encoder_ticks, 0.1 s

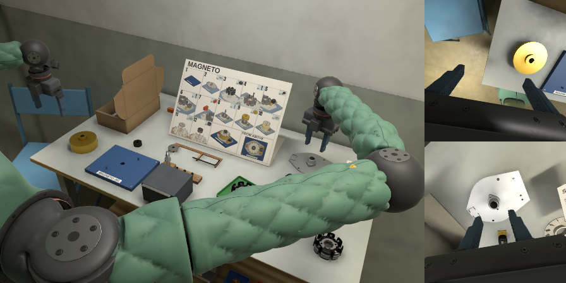R joints 97 51 -105 78 -84 81 -134, 906 -455 95, 0 0 -100, -33 -94 0, 48. L joints 92 78 -91 124 91 -90 45, 604 437 149, 0 0 -100, 0 -100 0, 110. Torso joints 602. Base. Camera -133 -546 818, 73 34 -59, 44 -90 2
3148,2628,850,2936,1095,2966,518,48,3091,2938,1017,3454,3079,1018,2564,110,602,0,0,2048

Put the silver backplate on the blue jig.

3143,2620,850,2925,1091,2960,520,48,3092,2939,1018,3454,3079,1018,2564,110,602,0,0,2048
